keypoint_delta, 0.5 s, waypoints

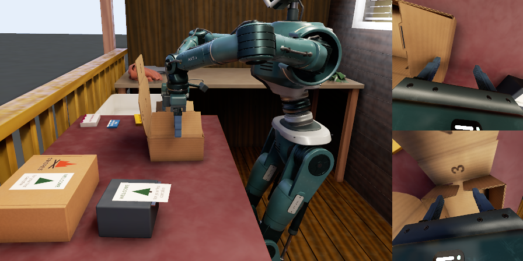R -88 379 1302, -7 100 -2, 99 7 7, 69. L -56 343 1002, -1 100 3, 9 3 -100, 79. Base. Camera 476, 0 33 94, 100 -1 0

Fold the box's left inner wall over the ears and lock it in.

R502514501498501502507499502 L495532550500499509502503484 B500500500
